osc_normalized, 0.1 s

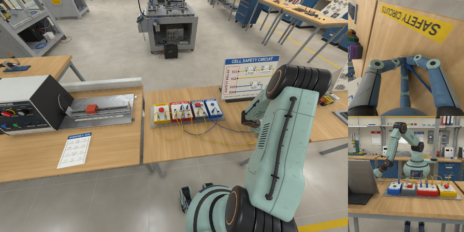R 335 -455 12, -8 -74 -67, 7 66 -75, 9, tips 0 -13 144, 12 3 143, -12 3 143. Base. Camera 44 200 716, 58 -8 -81, -14 -99 0

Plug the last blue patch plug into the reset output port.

[0.000, 0.000, 0.005, 0.000, 0.000, 0.000, 1.00, 0.000, 0.000, 0.000, 0.000, 0.000, 0.000, 0.000, 0.000, 0.000, 0.000, 0.000, 0.000]
